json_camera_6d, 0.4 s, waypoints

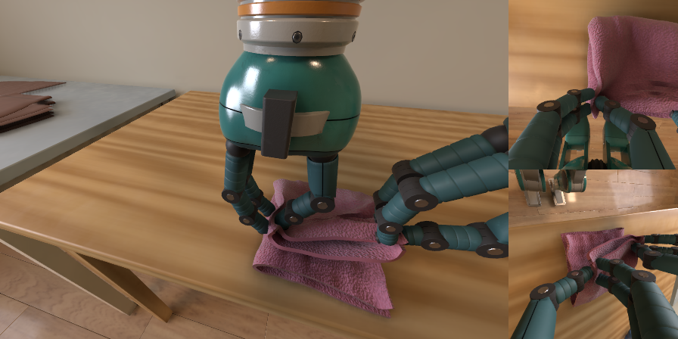R 135 55 166, -47 57 68, -82 -56 -11, 0, tips 0 -8 144, 12 10 146, -12 8 145. L 20 48 191, -1 78 63, 97 16 -19, 1, tips 0 11 147, 12 -6 147, -12 -7 147. Base. Head 14 39. Camera 231, 0 -78 -63
{"right": {"position": [0.135, 0.055, 0.166], "rotation": [-0.319, 0.605, -0.730, -0.821, -0.560, -0.106], "gripper": 0.000, "thumb": [0.000, -0.008, 0.144], "index": [0.012, 0.010, 0.146], "middle": [-0.012, 0.008, 0.145]}, "left": {"position": [0.020, 0.048, 0.191], "rotation": [0.249, -0.605, 0.756, 0.968, 0.163, -0.189], "gripper": 0.001, "thumb": [0.000, 0.011, 0.147], "index": [0.012, -0.006, 0.147], "middle": [-0.012, -0.007, 0.147]}, "base": [0.000, 0.000, 0.000], "head": [0.249, 0.681]}

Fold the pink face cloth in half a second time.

{"right": {"position": [0.136, 0.049, 0.164], "rotation": [-0.318, 0.605, -0.730, -0.822, -0.560, -0.105], "gripper": 0.000, "thumb": [0.000, -0.002, 0.141], "index": [0.012, 0.003, 0.143], "middle": [-0.012, 0.003, 0.143]}, "left": {"position": [0.019, 0.042, 0.189], "rotation": [0.249, -0.605, 0.757, 0.968, 0.165, -0.187], "gripper": 0.000, "thumb": [0.000, -0.003, 0.140], "index": [0.012, 0.004, 0.143], "middle": [-0.012, 0.004, 0.143]}, "base": [0.000, 0.000, 0.000], "head": [0.248, 0.680]}
